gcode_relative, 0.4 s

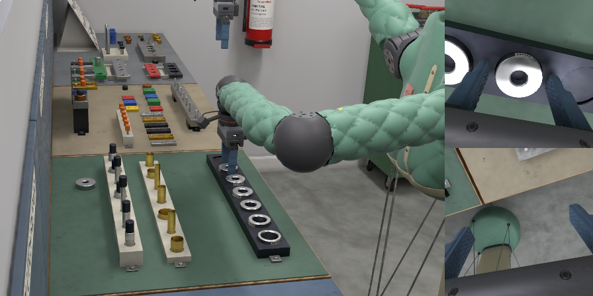R 623 -401 305, 0 0 -100, 0 -100 0, 110. L 641 -49 38, 0 0 -100, 9 -100 0, 66. Base. Camera 922 1613 737, -15 -92 -36, -99 14 5

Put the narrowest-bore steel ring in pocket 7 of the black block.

T2 G91 G1 X27.1 Y3.6 Z29.6
